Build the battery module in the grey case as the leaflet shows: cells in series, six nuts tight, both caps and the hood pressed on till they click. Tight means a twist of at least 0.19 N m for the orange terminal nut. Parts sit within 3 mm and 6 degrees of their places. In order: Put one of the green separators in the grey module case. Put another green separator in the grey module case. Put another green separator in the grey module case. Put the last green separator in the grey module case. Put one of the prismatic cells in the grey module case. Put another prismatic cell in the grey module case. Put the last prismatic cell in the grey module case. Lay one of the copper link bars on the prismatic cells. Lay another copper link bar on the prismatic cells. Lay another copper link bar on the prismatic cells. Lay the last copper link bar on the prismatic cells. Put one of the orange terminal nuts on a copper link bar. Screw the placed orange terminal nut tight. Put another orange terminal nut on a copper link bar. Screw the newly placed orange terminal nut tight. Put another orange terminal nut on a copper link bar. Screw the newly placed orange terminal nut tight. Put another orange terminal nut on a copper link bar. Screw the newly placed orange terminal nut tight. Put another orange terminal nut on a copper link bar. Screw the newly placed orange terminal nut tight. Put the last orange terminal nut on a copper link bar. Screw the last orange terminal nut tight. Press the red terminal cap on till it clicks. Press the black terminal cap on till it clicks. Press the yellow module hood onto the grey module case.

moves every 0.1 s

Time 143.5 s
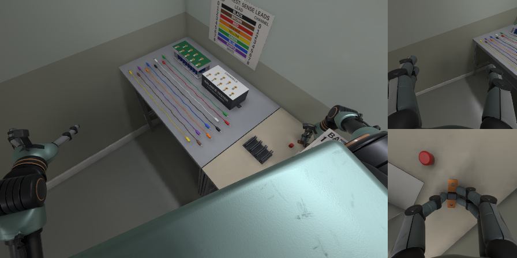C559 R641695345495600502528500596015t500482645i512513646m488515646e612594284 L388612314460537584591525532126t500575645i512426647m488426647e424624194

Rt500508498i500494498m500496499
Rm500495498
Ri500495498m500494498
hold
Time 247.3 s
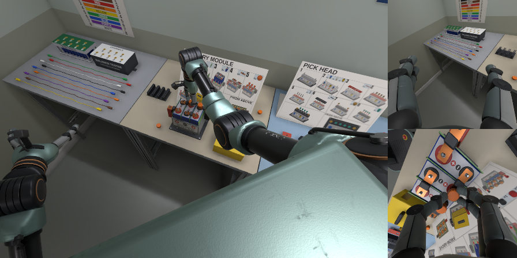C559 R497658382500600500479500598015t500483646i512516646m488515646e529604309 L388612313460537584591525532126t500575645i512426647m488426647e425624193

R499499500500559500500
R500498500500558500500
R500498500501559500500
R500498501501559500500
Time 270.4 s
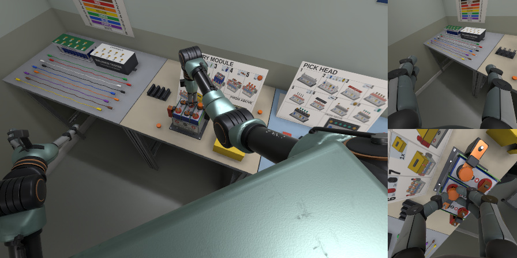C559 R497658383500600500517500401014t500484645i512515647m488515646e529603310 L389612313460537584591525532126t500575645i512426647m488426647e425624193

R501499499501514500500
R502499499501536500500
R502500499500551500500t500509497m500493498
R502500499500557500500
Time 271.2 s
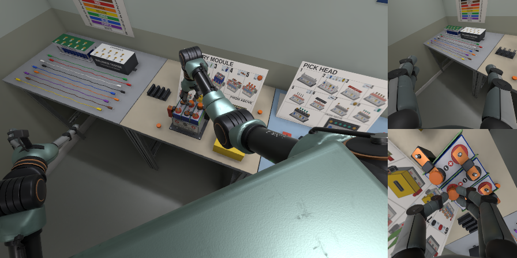C559 R498658383501600500408500461014t500484645i512515647m488515646e529604310 L389612313460537584591525532126t500575645i512426647m488426647e425624193

R501500499500557500500
R501500499500557500500
R501500499501557500500
R501500499501557500500
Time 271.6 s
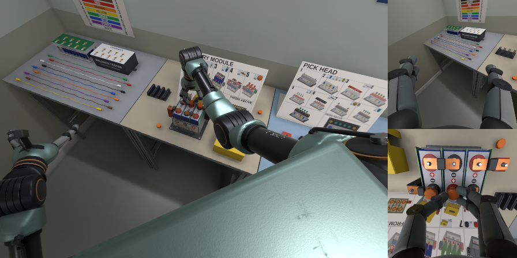C559 R498658383501600500409501540014t500484645i512515647m488515646e529604310 L389612313460537584591525532126t500575645i512426647m488426647e425624193

R501500499500557500500
R501500499500557501500
R500500499500557500500t500508497i500493497m500495498
R500500499500556500500t500505498i500495498m500497499
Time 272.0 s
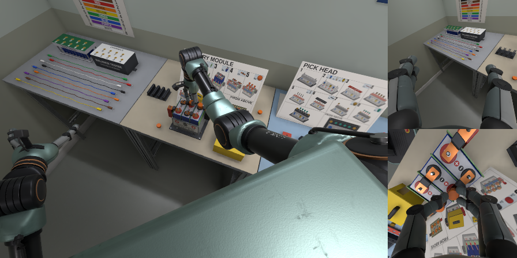C559 R497658382500600499467501594014t500484645i512515647m488515646e529604310 L389612313460537584591525532126t500575645i512426647m488426647e425624193

R500500499500557500500
R501500500501558500500
R501500500501557500500
R501500499500556500500
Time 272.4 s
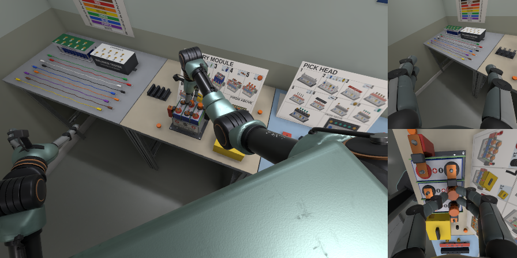C559 R497658383500600500546500589014t500484645i512514646m488516646e529604309 L389612313460537584591525532126t500575645i512426647m488426647e425624193

R501500499500542500500
R501500499500521500500i500497500
R501500499500506500500
hold
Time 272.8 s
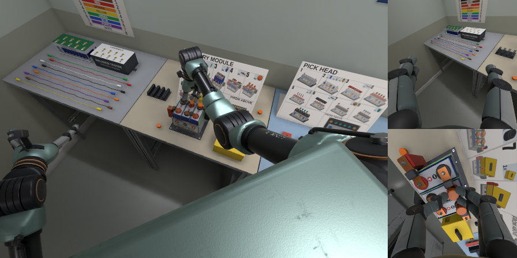C559 R497658383500600500570500572014t500484645i512514647m488516646e529604309 L389612313460537584591525532126t500575645i512426647m488426647e425624193

Rt500505499i500498499
R501500499500496500500t500502499i500499499m500498499
R502499499500491500500t500499500i500501500m500501500
R502498499500488500500t500498500i500502500m500502500
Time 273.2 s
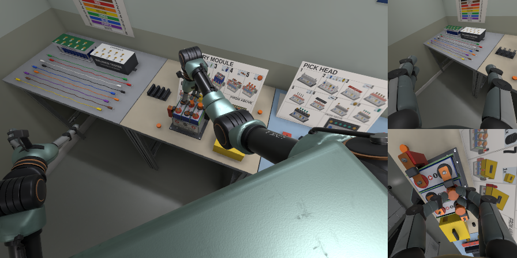C559 R497658383500600500564500577015t500483645i512514647m488516646e529604310 L389612313460537584591525532126t500575645i512426647m488426647e425624193

R501496499500488500500t500497500i500503500m500503500
R501497499500488500500t500496500i500504500m500504500
R501500499500487500500t500497500i500504500m500503500
R501503499500487500500i500504500
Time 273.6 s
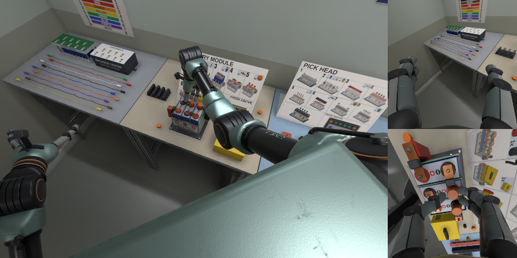C559 R497658382500600499549500587023t500479645i512518647m488520646e529604309 L389612313460537584591525532126t500575645i512426647m488426647e425624193

R501504499500487500500i500499500m500499500
R501503499500491500500t500504500i500495500m500495500
R501501499500496500500i500495500
Ri500495500m500495500
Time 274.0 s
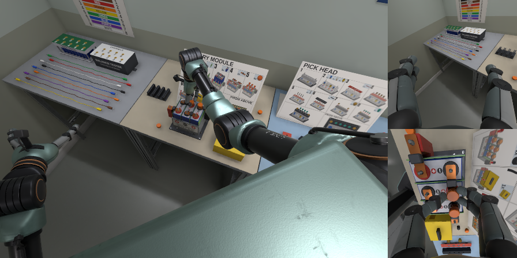C559 R497659382500600499540500592018t500481645i512516647m488516647e529604309 L389612313460537584591525532126t500575645i512426647m488426647e425624193

Rt500499500i500499500m500495500
Rt500501500m500499500
Rt500514495i500489496m500491496
Rt500526488i500480491m500482492
Rt500525487i500480491m500482492
Rt500523489i500481492
Rt500524488i500480491m500482492
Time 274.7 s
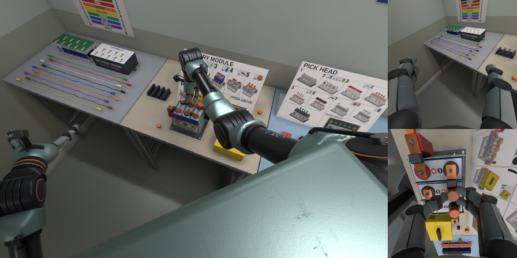C559 R497659382500600499540500592013t500484645i512514646m488514646e529604309 L389612313460537584591525532126t500575645i512426647m488426647e425624193

Rt500527486i500477490m500479491
Rt500530483i500475488m500477489
Rm500476489
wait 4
R500498499
hold
hold
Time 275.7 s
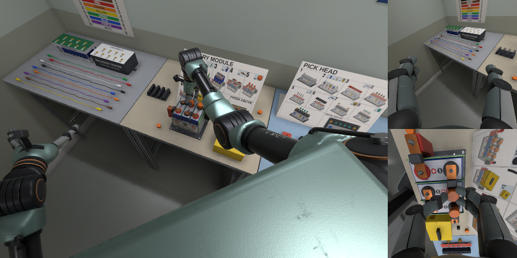C559 R497659382500600499540500592013t500484645i512514646m488513646e529604309 L389612313460537584591525532126t500575645i512426647m488426647e425624193

R500498499500519500500
R500498500501538500500
R500498500501544500500
R500498500500541501500
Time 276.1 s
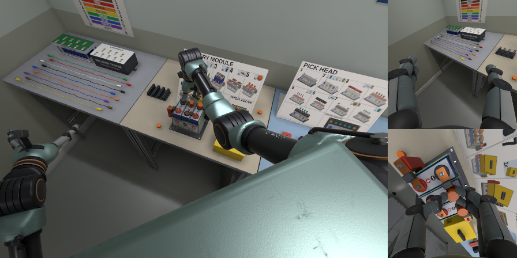C559 R497659383500600500578500563013t500484645i512513646m488514646e529604309 L389612313460537584591525532126t500575645i512426647m488426647e425624193

R500498499500531501500
R500498499500522500500
R500498499500512500500
R500498499500506500500m500475487
